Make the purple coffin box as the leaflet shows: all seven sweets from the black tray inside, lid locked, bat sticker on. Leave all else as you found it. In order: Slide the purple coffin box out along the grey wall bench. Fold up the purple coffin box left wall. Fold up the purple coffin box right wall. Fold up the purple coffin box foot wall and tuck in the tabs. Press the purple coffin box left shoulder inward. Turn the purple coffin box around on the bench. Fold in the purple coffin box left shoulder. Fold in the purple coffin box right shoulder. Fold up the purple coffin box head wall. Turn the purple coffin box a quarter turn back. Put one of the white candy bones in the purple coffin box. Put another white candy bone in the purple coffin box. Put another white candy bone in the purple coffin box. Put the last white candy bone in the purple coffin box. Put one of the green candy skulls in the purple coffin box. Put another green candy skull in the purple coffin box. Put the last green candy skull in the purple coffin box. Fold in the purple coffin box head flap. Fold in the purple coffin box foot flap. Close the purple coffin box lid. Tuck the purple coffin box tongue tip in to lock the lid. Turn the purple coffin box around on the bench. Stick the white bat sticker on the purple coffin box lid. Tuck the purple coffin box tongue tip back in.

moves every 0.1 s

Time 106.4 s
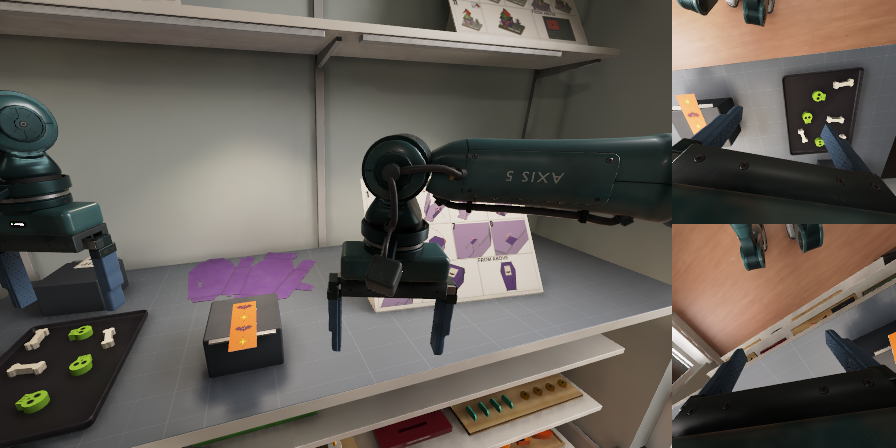C518 R516564322499600500400499505110e585512292 L415553330500600500400500504110e385505261 E503519

hold
B505500500
B518500500
B533500500
B542500501
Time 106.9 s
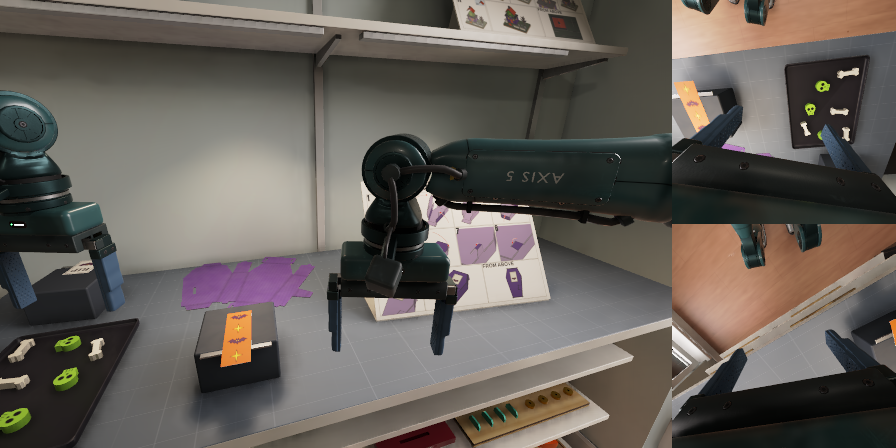C518 R516564322499600500400499505110e585512290 L415553330500600500400500504110e385505259 E503519

B540500501
B528499500
hold
hold
hold
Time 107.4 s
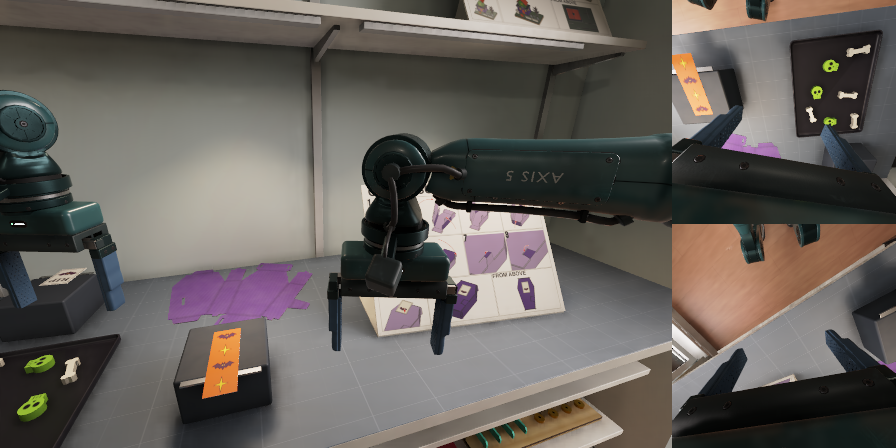C518 R516564322499600500400499505110e585512293 L415553330500600500400500504110e385505262 E503519

hold
hold
hold
hold
R499500500
R497501498499500503500
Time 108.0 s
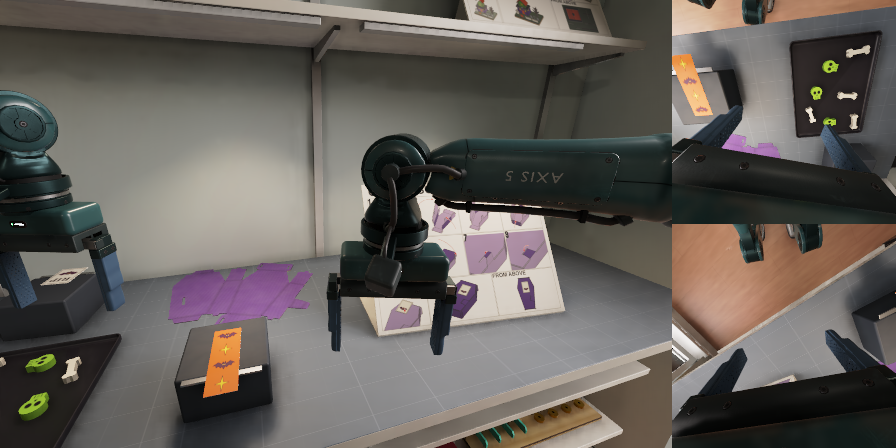C518 R515564322499600500400499505110e585512292 L415553330500600500400500504110e385505261 E503519

R492501494497500507500
R487500491494501510500e506503499
R482498489492502514500e507503499
R478496487491502519500e511507499
R474492484489503523500e514510498
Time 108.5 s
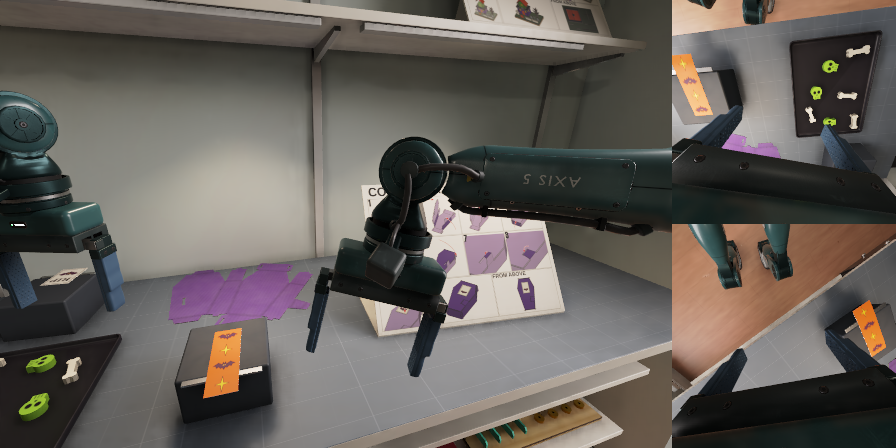C518 R506563316473596487404474509110e588514292 L415554330500600500400500504110e385505261 E503519

R471485484487505526500e515511498
R469477485486508528500e516512497
R469469488484511531500e519514496
R472461494483513533500e520516495
R477452502481516535500e521517494
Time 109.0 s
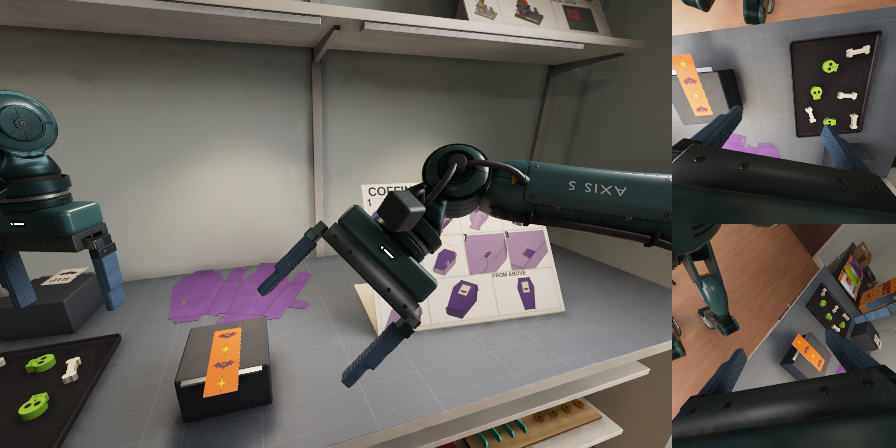C518 R491547310425560474435434538110e597521290 L415553330500600500400500504110e385505261 E503519

R484446511479520535500e522518492
R494443522477523535500e523520491
R506444534475526534500e523520489
R518449545473529532500e523520487
R531460554472530529500e522520486
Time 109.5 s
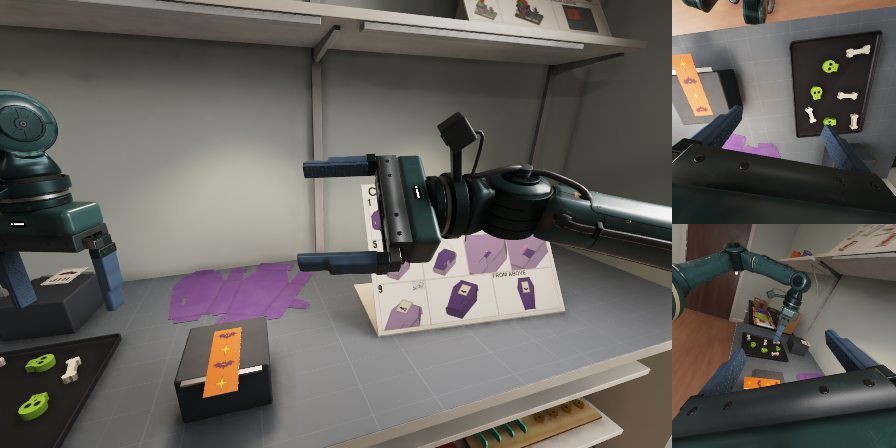C518 R493518326400498505505443582110e609530285 L415553330500600500400500504110e385505261 E503519

R543473559470531526500e522520484
R553489561467532523500e521518482
R559506558465532520500
R563523551464531516500e519518480
R564538541463529513500e518517479
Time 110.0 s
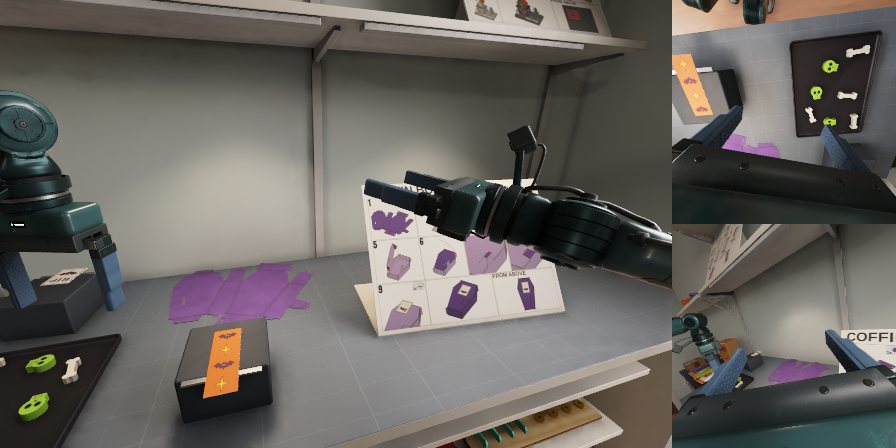C518 R523520356425488565564511576110e620540275 L415554330500600500400500504110e385505261 E503519

R562551529462526510500e516515479
R557558516462523507500e514512479
R551561502462520505500e513510479
R545563490463516504500e511507479
R538559480466513502500e510506480
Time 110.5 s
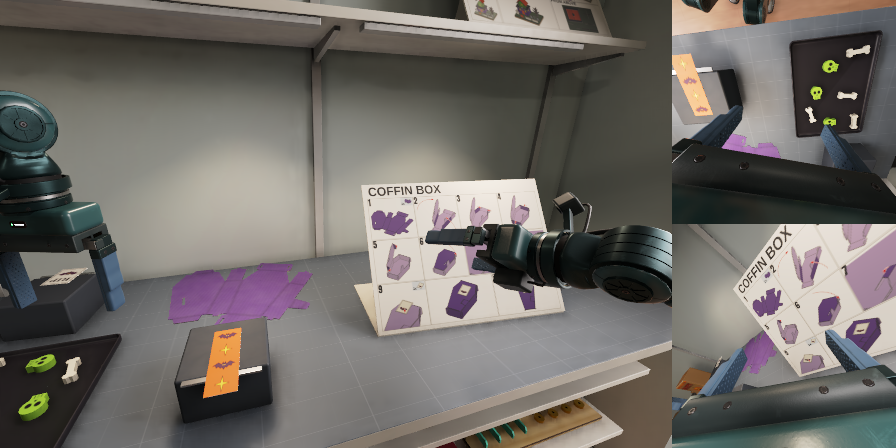C518 R550551359453535581580555523110e628545264 L415553330500600500400500504110e385505261 E503519

R531555473468510501500e508505482
R524547469470508501500e507504484
R520541466473506500500e506504486
R515533467477504500500
R511526470480502500500
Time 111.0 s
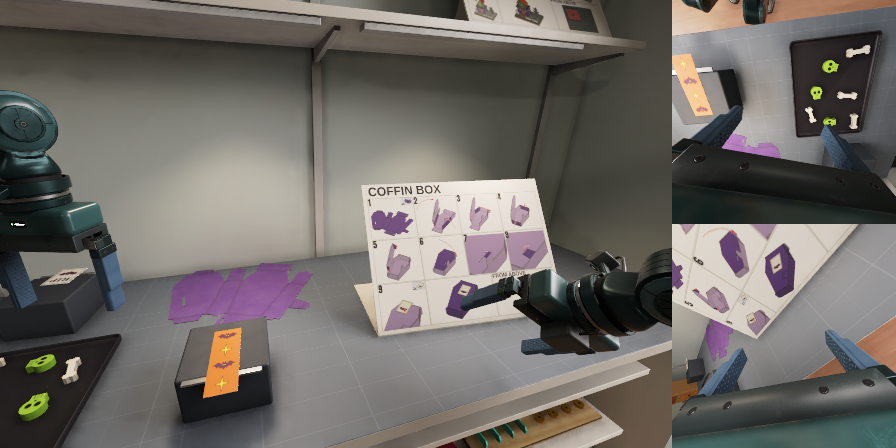C518 R561573344461568562581558488110e632548254 L415553330500600500400500504110e385505261 E503519

R508519474484501500500
R506514480488501500500
R503509487492500500500
R501504494496500500500
hold
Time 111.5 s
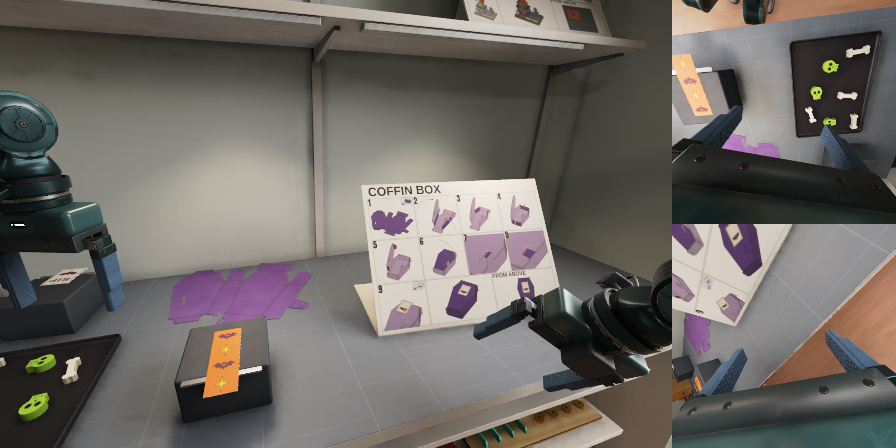C518 R564579335461579548580554476110e633548251 L415554330500600500400500504110e385505261 E503519

hold
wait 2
L498499499
L495498498
L492498497501501499500
L489497496
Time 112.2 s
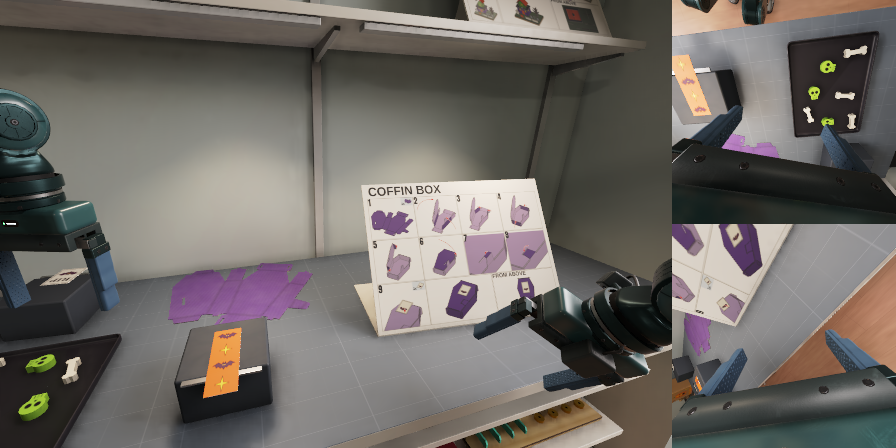C518 R564579335461579548580554476110e633548251 L413553329500600501400500505110e384506260 E503519

L485496494501501499500e494503488
L482495492502501498500e493503485
L480495490502502498500e490507483
L479497489502503498500e489509483
L478498488502503497500e488512482
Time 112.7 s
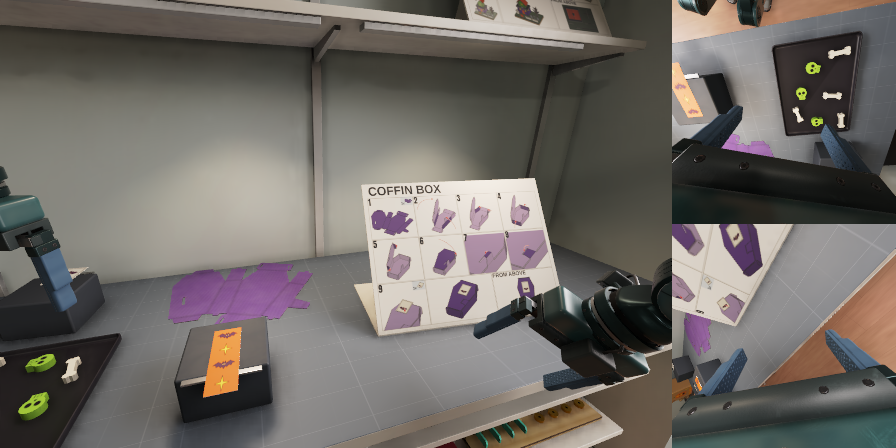C518 R564579335461579548580554476110e633548251 L404550325504600504400503508110e379509252 E503519

L478499486502504496500e487515481
L478501485502506496500e487518481
L479504485502507495500e487520482
L482506486502508494500e487524484
L485508487503510494500e488527486
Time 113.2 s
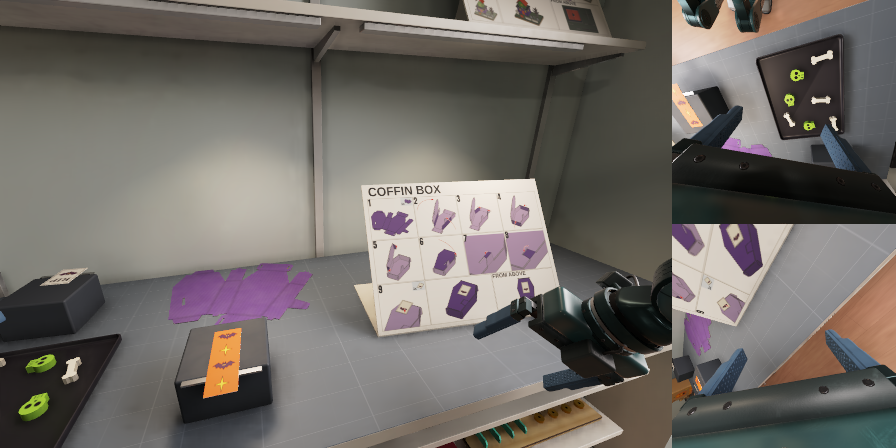C518 R564579335461579548580555476110e633548251 L393552318513599507402511518110e372520242 E503519

L489511488503511494500e490528489
L493513490503513493500e491530493
L498514493504515493500e492533497
R500500500 L502515496505518493500e494533503
L508515500505520493500e495535508
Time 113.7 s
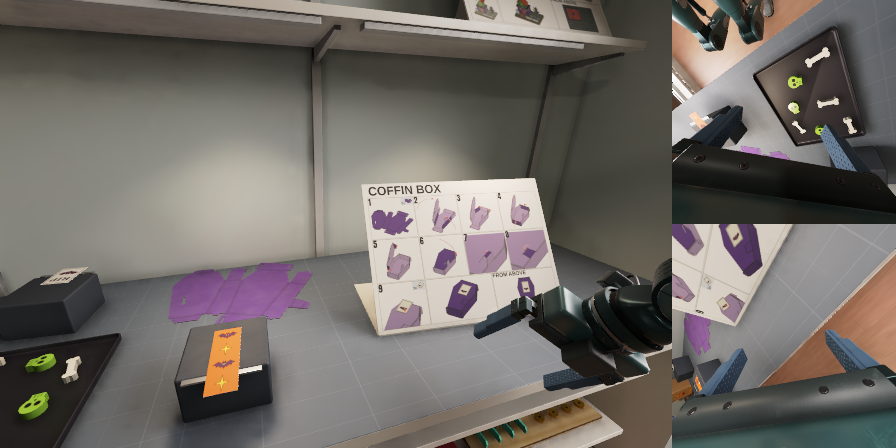C518 R564579335461579548580554476110e633548251 L389558312529595509414522546110e367537239 E503519

L513513503506521493500e498532514
L518511506506523494500e499531518
L523509508507526495500e502529524
L527508512509529496500e505524527
L531508517511532497500e508521532
